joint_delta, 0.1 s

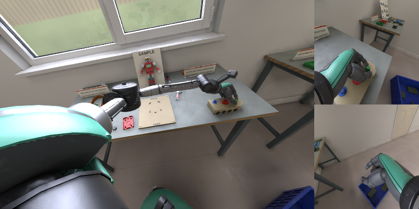R joints 45 99 -36 126 39 -74 145, 526 -469 193, 69 4 -72, 5 -100 0, 16, tips 15 25 124, 15 69 126, 7 43 74, -10 40 66, -21 39 60. L joints 77 36 -76 77 66 -30 63, 690 44 53, 6 -69 -72, -100 -9 0, 10, tips 15 -29 124, 15 -65 125, 7 -44 68, -10 -41 62, -21 -39 55. Torso joints 168. Base. Head 40 34. Camera 164 57 463, 49 53 -69, 63 -76 -14

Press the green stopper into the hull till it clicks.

Rt500500500i500500500m500500500r500500500l500500499 L501500500500500499500501t500501500i500501500m499500504r500500502l500499503 B500500500
